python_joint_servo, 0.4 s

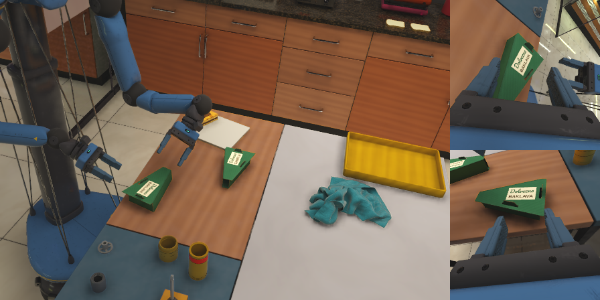R joints -36 -35 122 -25 -26 -151, 375 -50 97, 82 37 -44, 41 -91 -1, 60. L joints 9 12 97 56 -105 142, 508 101 151, 5 -80 -59, -75 -42 51, 76. Torso joints 661. Base. Camera 1369 -778 1140, -46 65 -61, 78 62 7
right.servo_j([-0.636, -0.606, 2.133, -0.440, -0.457, -2.634])
right.gripper.move(0.060)
left.servo_j([0.154, 0.201, 1.694, 0.979, -1.834, 2.475])
left.gripper.move(0.076)
torso.move(0.661)
base.move(0.000, 0.000, 0.000)

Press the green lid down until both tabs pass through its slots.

finish()
